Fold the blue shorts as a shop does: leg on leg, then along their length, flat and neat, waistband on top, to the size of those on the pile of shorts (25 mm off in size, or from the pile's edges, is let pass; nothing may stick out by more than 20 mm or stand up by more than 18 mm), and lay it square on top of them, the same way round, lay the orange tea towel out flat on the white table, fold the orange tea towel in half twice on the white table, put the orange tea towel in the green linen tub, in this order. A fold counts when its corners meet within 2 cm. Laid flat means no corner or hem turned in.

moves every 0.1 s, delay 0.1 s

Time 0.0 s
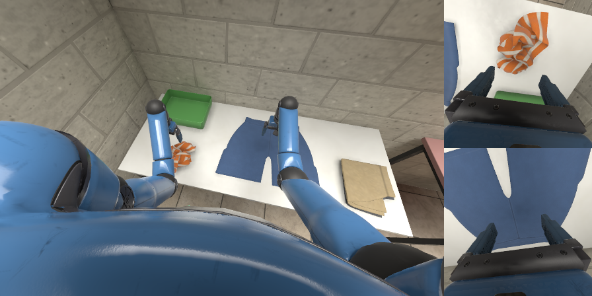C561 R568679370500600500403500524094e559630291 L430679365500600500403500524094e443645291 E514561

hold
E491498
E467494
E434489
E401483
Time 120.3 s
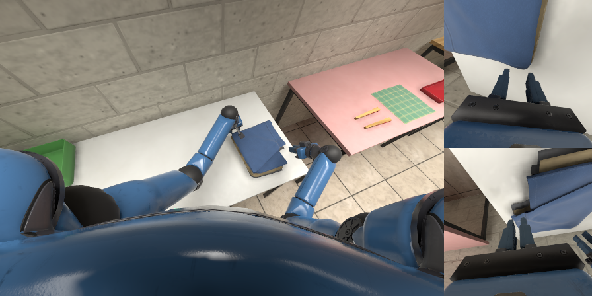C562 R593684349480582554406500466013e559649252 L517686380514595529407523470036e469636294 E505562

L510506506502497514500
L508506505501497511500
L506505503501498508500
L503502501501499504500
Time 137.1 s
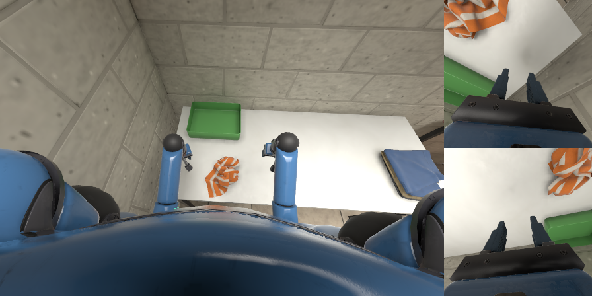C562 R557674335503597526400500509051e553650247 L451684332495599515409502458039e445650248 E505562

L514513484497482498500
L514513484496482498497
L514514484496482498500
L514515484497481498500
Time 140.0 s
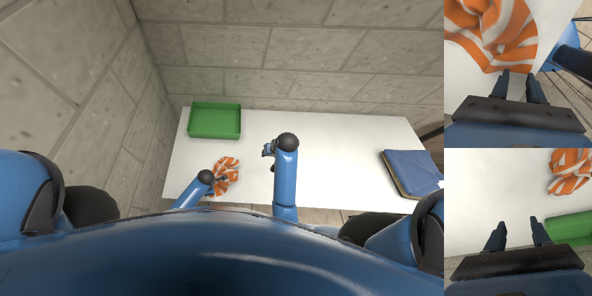C562 R557674335503597526400500509051e553650247 L481720301500600500517500402036e434648238 E505562

L502505502
L502505501
L502505501
L501505501
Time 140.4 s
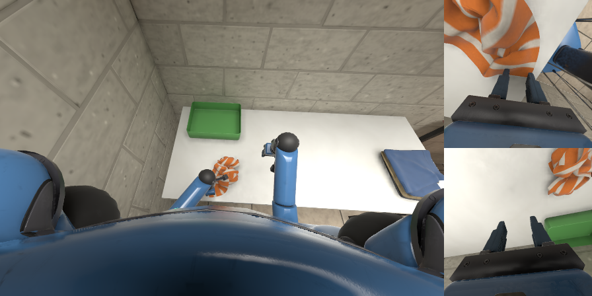C562 R557674335503597526400500509051e553650247 L482722302500600500517500402036e435648239 E505562

L501505501
L500505500
L500505500
L500505500
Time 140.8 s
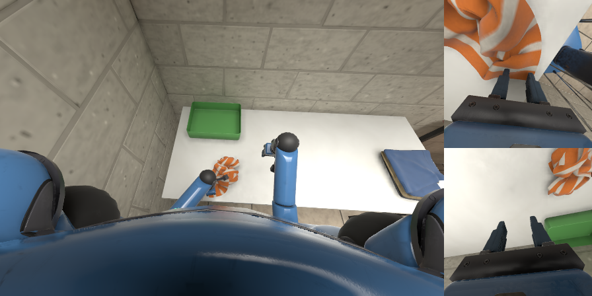C562 R557674335502597526400500509051e553650247 L482724303500600500517500402036e436649240 E505562

L500505500
L500505500
L500505500
L500506500
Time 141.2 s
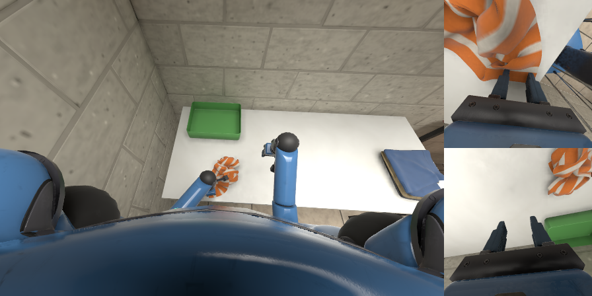C562 R557674335503597526400500509051e553650247 L482727303500600500517500402036e436649240 E505562

L500506500
L500505500
L500504500
L500500500
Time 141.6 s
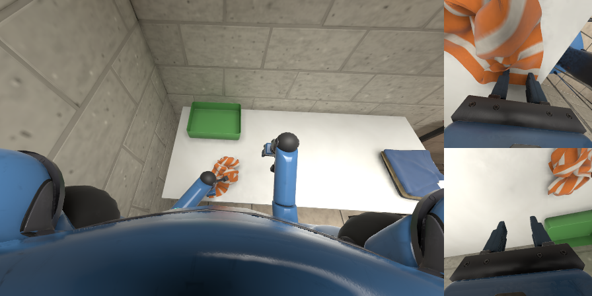C562 R557674335502597526400500509051e553650247 L482729303500600500517500402036e437649241 E505562

hold
hold
hold
hold
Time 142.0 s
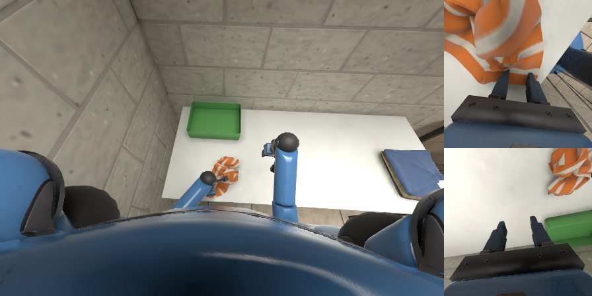C562 R557674335502597526400500509051e553650247 L482729303500600500517500402036e437649241 E505562

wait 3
L500501500
L500502500
hold
L500502500
L500502500500500500492
L500502501
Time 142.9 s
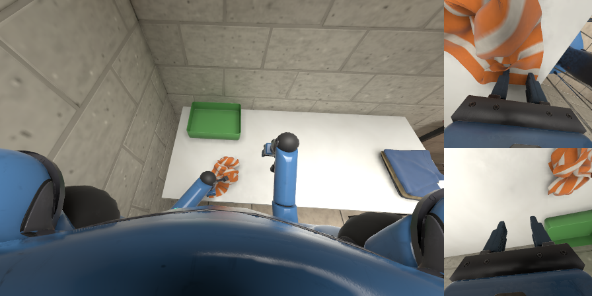C562 R557674335503597526400500509051e553650247 L482729303500600500517500402036e437649241 E505562

L500502502500500500490
L499502503
L499502504
L499502503500500500490
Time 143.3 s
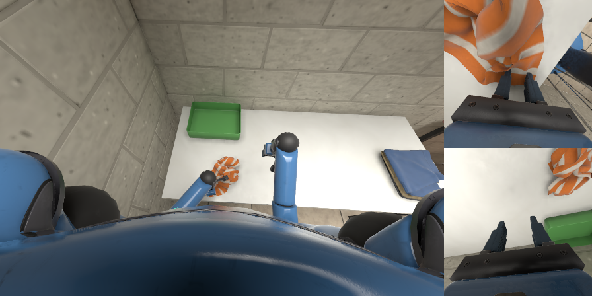C562 R557674335502597526400500509051e553650247 L482729303500600500517500402027e437649241 E505562

L499502503500500500490
L499502503500500500492
L499502503500500500492
L499502502500500500495
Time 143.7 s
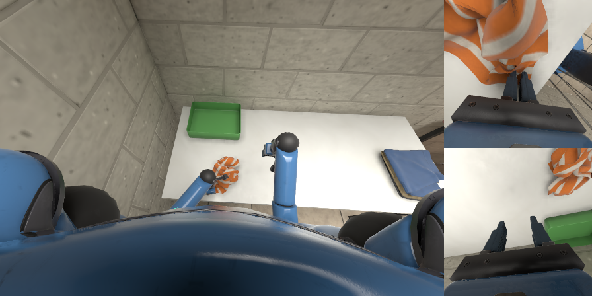C562 R557674335502597526400500509051e553650247 L482729305500600500518500402008e438649242 E505562

L499502502
hold
hold
L500503500
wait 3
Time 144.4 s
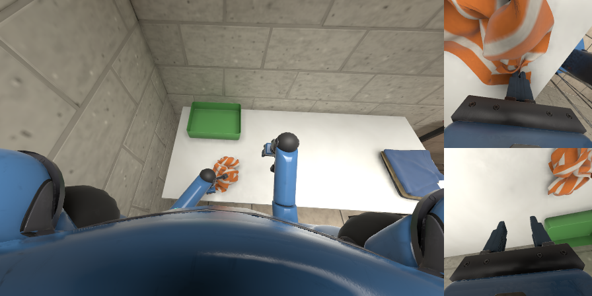C562 R557674335503597526400500509051e553650247 L482729306500600500517500402003e438649242 E505562

hold
L500489502500501500500
L500475505500502500500
L501464507500504500500
L501458508501505500500
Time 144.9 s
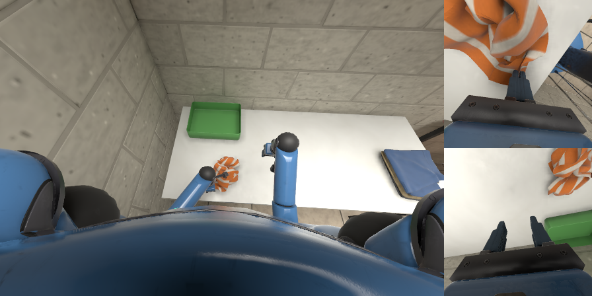C562 R557674335502597526400500509051e553650247 L482722307500600500515500401003e438649241 E505562

L501458508502506501500
L501462509503508501500
L502465511506510502500
L502466513509512503500
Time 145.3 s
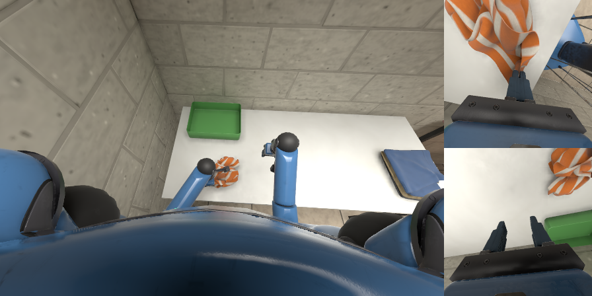C562 R557674335502597526400500509051e553650247 L482704311500600504504504400003e438649242 E505562

L502468513510514503500
L502469513509514502500
L502471513509514502500
L502473513510514503500
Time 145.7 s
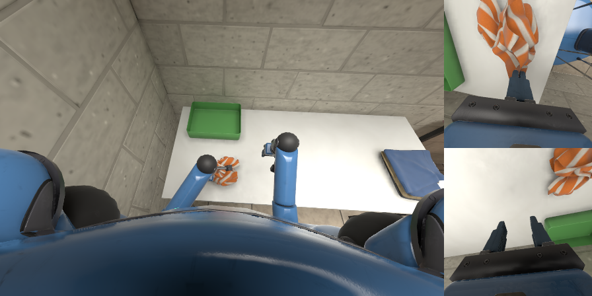C562 R557674335502597526400500509051e553650247 L483690317499598519483519403002e438649243 E505562

L502474513511514503500
L503476514510513502500
L503481513509512502500
L503485512508511502500
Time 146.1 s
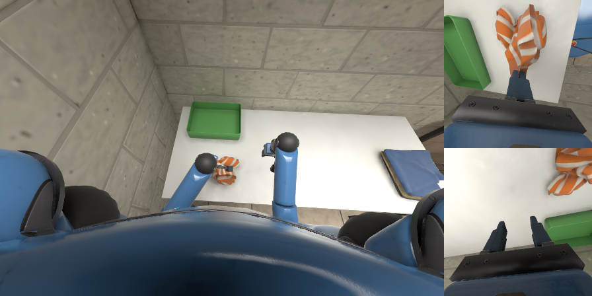C562 R557674335502597526400500509051e553650247 L484679323501594534463532413002e438649243 E505562

L502489509507509501500
L501492507505507501500
L501496504503504501500
hold
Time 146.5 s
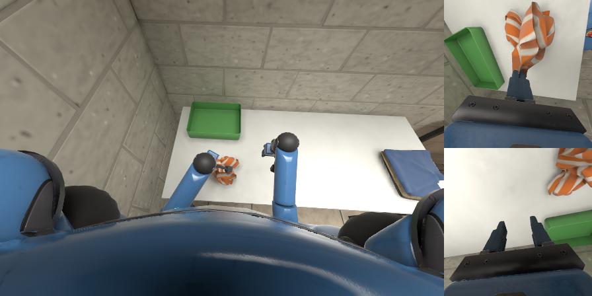C562 R557674335502597526400500509051e553650247 L485674326503591542452538421002e438649243 E505562

hold
hold
hold
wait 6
R504501499503497500500 L501491504503503501500
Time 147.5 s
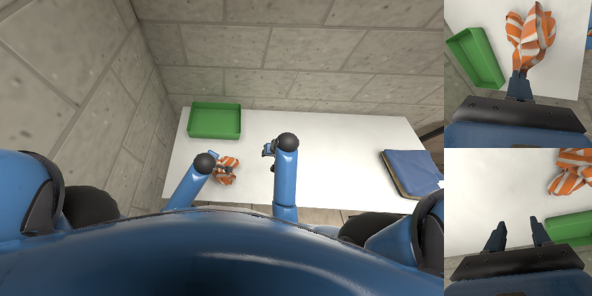C562 R557674335502597526400500509051e553650247 L485674327503591542451539422002e438649243 E505562

R508502498506494501504 L503481509506507502500
R512502496508491502500 L505474513508511502500
R514503495510490501507 L506469516510513503500
R514503496511489501500 L506466517511513503500
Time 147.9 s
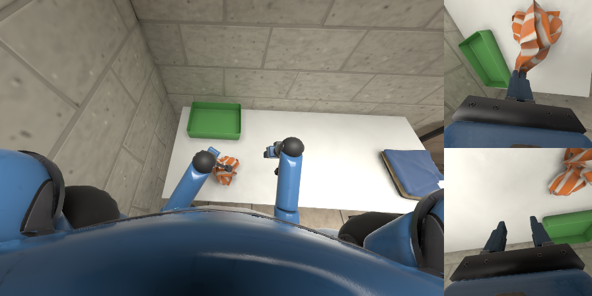C562 R560675334498594533400498500051e553650241 L487667330506587549443543430002e439649244 E505562

R513503496512489501511 L506465517511513503500
R511503496511489502500 L507465517511513503500
R509503497511489502503 L507465516512514503500
R506503498511489501500 L507464516512514503500
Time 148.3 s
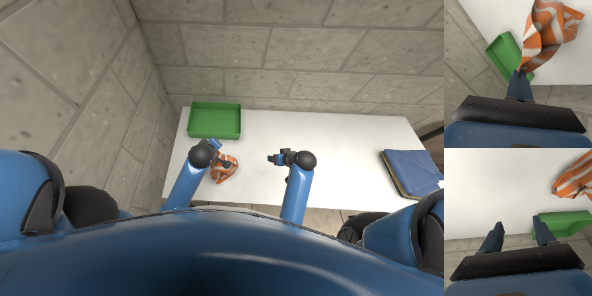C562 R566676332489587548401497483062e549649232 L490652338513579560429550451002e442650249 E505562

R504503498511489501500 L508463516511513503500
R502503498510489502500 L508463516511513504500
R500503498509489503500 L508463515512512504500
R498504498508489504500 L509462515512512505500
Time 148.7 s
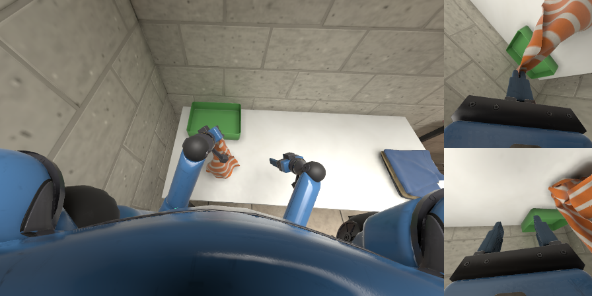C562 R568677331478578559406499466065e545648228 L493636345523568569418552476002e447650255 E505562

R497503498507489505500 L509462515513511505500
R496503498507489505500 L509461515513511505500
R496503498507488505500 L509460515513511505500
R497503498506488506500 L509460515513511505500
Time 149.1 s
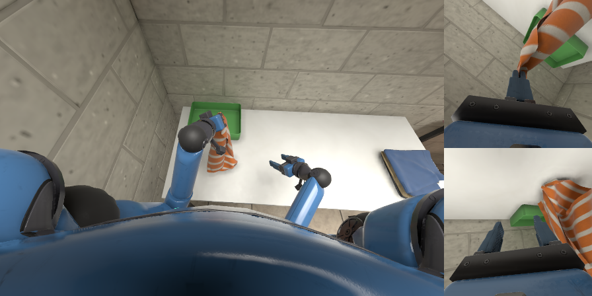C562 R567679330462569562413498450065e543648229 L497619351532556577412548501002e453649265 E505562

R497503497506489506500 L510460514513511505500
R496503497507489505500 L511460514513511505500
R495503498507488505500 L511459514513511505500
R495503498506488505500 L510458513513511505500
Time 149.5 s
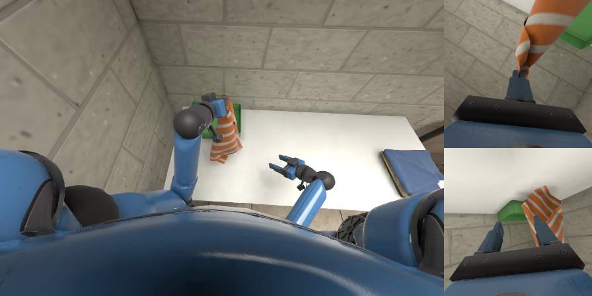C562 R565680329446558561424497435065e544649233 L501601358541543580411538525002e459646277 E505562

R495503498506489505500 L511459512513511505500
R495503498506490505500 L510462512512510504500
R495502499505491504500 L509465510510509504500
R496501499504492503500 L507472507508508503500
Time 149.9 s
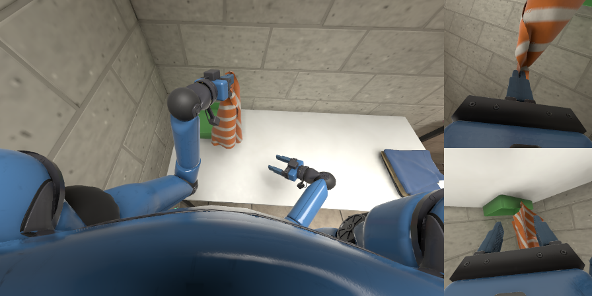C562 R563682328432548556436499423065e548650238 L506583364551532580414525545002e464639291 E505562

R497501499503494503500 L505479505506506502500
R498501499502497502500 L503488503504503501500
hold
hold
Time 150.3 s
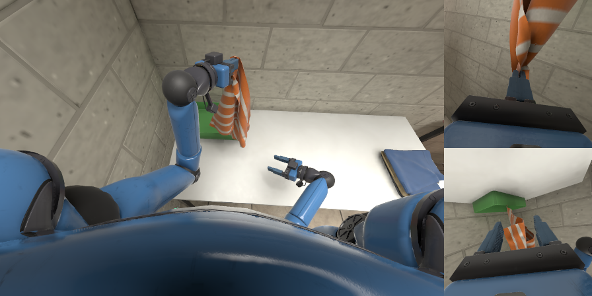C562 R561683328425542551443500418065e550650240 L509574366557526578418517555002e465635299 E505562

hold
hold
hold
hold
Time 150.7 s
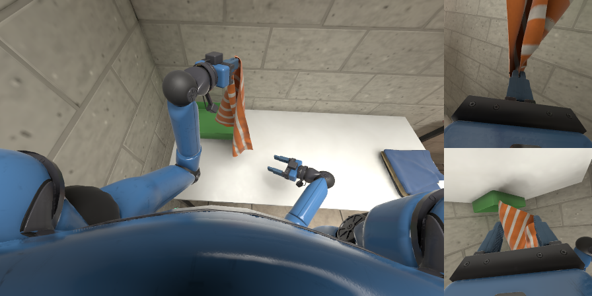C562 R561682328425542551443500418065e550650241 L509574366557526578418517555002e465635299 E505562

hold
hold
hold
hold
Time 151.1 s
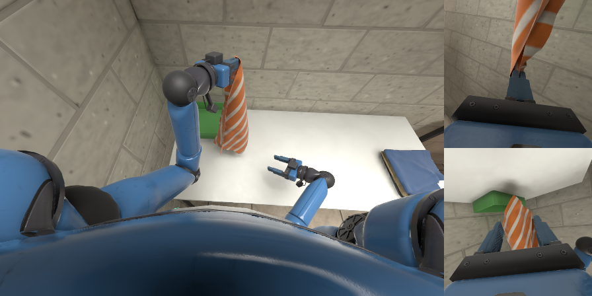C562 R561683328425542551443500418065e550650240 L509574366557526578418517555002e465635299 E505562

hold
hold
hold
hold
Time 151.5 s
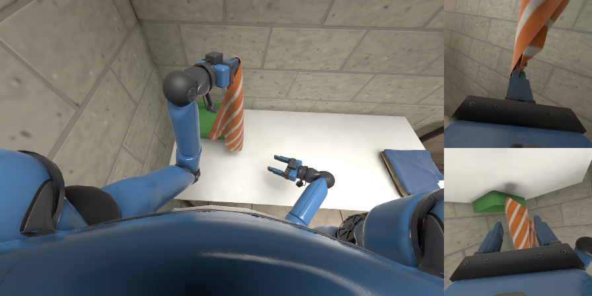C562 R561683328425542551443500418065e550650240 L509574366557526578418517555002e465635299 E505562

hold
hold
hold
hold
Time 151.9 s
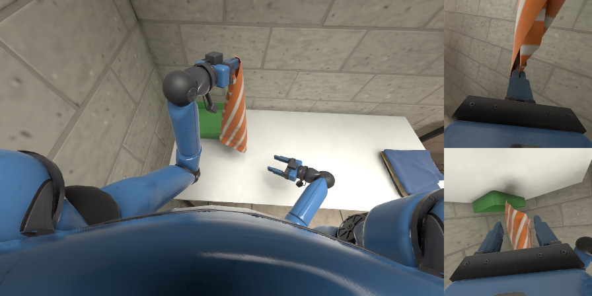C562 R561683328425542551443500418065e550650240 L509574366557526578418517555002e465635299 E505562

hold
hold
hold
hold
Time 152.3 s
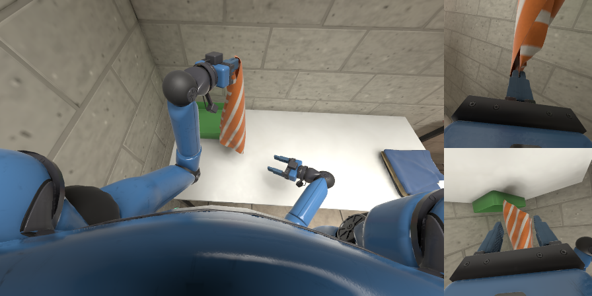C562 R561683328425542551443500418065e550650240 L509574366557526578418517555002e465635299 E505562

hold
hold
hold
hold
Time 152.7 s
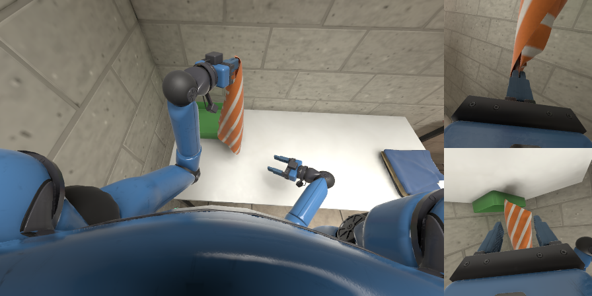C562 R561683328425542551443500418065e550650240 L509574366557526578418517555002e465635299 E505562

hold
hold
hold
hold
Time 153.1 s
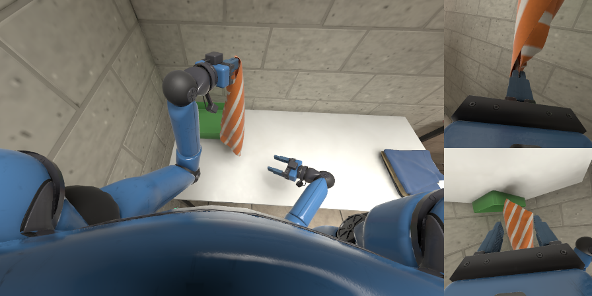C562 R561683328425542551443500418065e550650240 L509574366557526578418517555002e465635299 E505562

hold
hold
hold
hold
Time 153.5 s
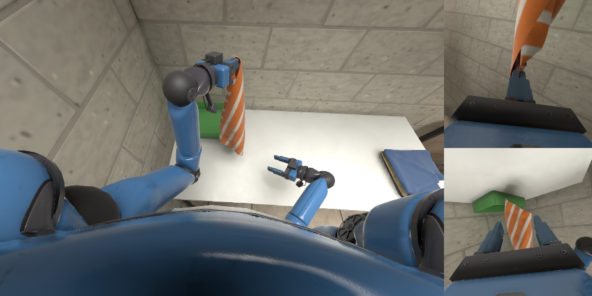C562 R561683328425542551443500418065e550650240 L509574366557526578418517555002e465635299 E505562

hold
hold
hold
hold
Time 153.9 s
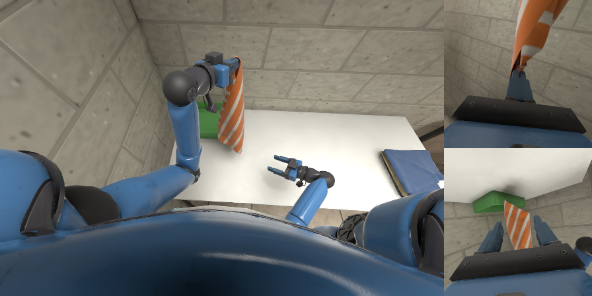C562 R561683328425542551443500418065e550650240 L509574366557526578418517555002e465635299 E505562

hold
hold
hold
hold
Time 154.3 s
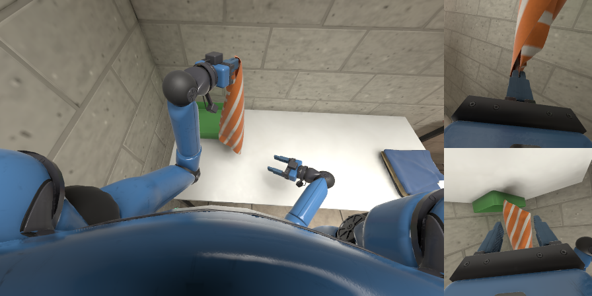C562 R561683328425542551443500418065e550650240 L509574366557526578418517555002e465635299 E505562

hold
hold
hold
hold
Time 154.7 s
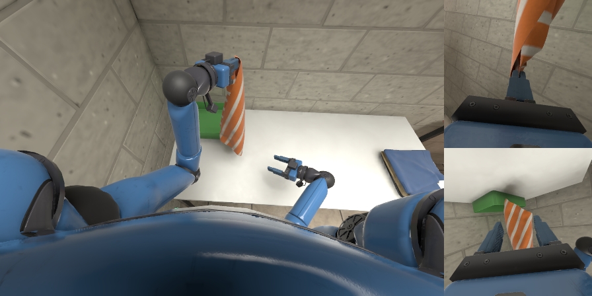C562 R561683328425542551443500418065e550650240 L509574366557526578418517555002e465635299 E505562

hold
hold
hold
hold
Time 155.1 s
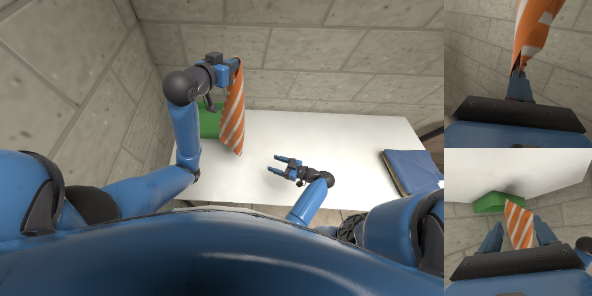C562 R561683328425542551443500418065e550650240 L509574366557526578418517555002e465635299 E505562

hold
hold
hold
hold
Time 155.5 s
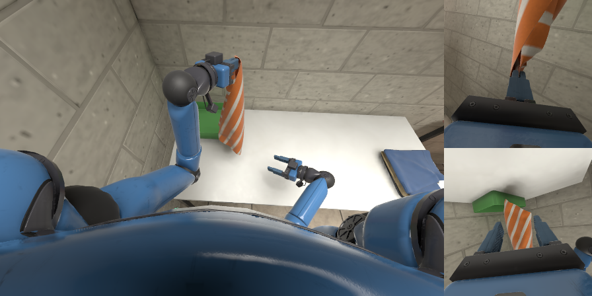C562 R561683328425542551443500418065e550650240 L509574366557526578418517555002e465635299 E505562

hold
hold
hold
hold
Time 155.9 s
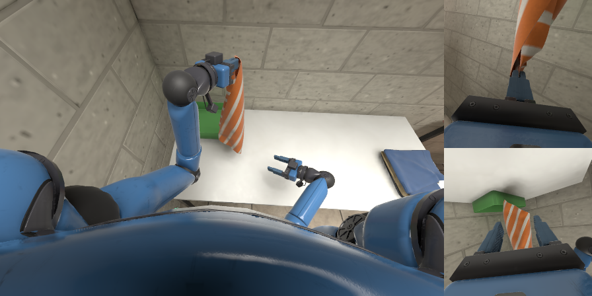C562 R561683328425542551443500418065e550650240 L509574366557526578418517555002e465635299 E505562

hold
hold
hold
hold
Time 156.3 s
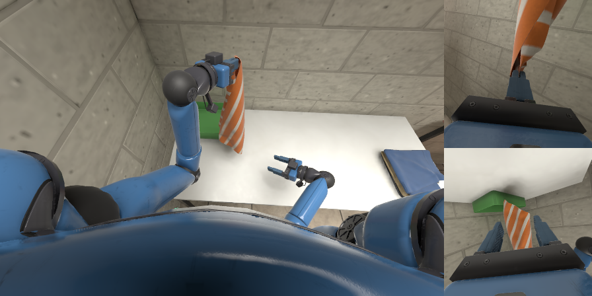C562 R561683328425542551443500418065e550650240 L509574366557526578418517555002e465635299 E505562

hold
hold
hold
hold
